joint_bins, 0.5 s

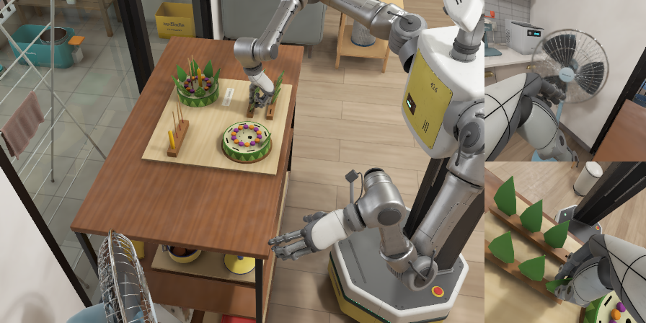R joints 80 74 -86 112 107 -78 -110, 568 -344 71, 37 -13 -92, -87 31 -39, 5, tips 17 40 135, 26 61 136, 7 62 136, -10 43 72. L joints 24 24 14 136 25 -100 67, 600 341 229, 50 -53 -68, -78 -62 -9, 104, tips 9 10 133, 25 -112 135, 7 -113 135, -11 -113 131. Torso joints 690. Camera 793 961 1155, -9 -68 -73, -99 16 -3

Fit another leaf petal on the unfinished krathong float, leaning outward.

128 128 128 128 128 128 128 0 128 130 127 128 126 127 128 127 127 128 128 127 128 128 128 128 128 128 128 255 128 128 128 128 128 128 128 128 128 128 128 128 128
